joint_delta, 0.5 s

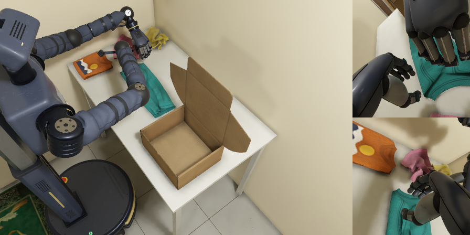R joints 72 -13 -88 63 64 -52 12, 492 264 876, 0 0 -100, 40 92 -1, 36, tips 15 21 124, 21 72 125, 4 72 125, -12 73 122, -28 75 109. L joints 56 34 -36 52 87 -91 -82, 613 287 869, 0 -4 -100, -5 100 -4, 35, tips 15 -22 124, 21 -72 125, 4 -72 125, -12 -72 122, -28 -74 109. Torso joints 686. Base. Camera 79 -804 1933, 34 48 -81, 81 -58 0

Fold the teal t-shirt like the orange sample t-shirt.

R491456515416556512377501t500500500i500500500m500500500r500500500l500500500 L502497501496503494494501t500500500i501500500m500500500r500500500l500500500 B500500500
